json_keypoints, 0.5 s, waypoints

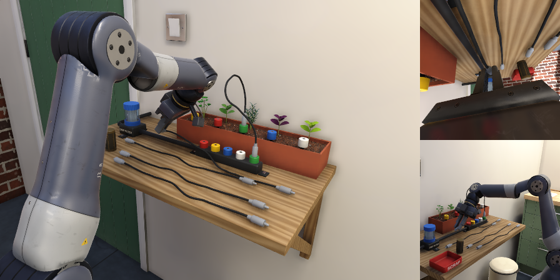R 539 207 916, 2 63 -77, -99 -8 -8, 12. Base. Camera -72 -377 1210, 77 52 -37, 57 -82 4
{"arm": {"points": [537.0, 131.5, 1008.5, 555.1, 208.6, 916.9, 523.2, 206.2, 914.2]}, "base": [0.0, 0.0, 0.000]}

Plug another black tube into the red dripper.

{"arm": {"points": [555.1, 129.7, 1118.1, 582.6, 169.7, 1008.0, 566.1, 160.0, 1002.1]}}
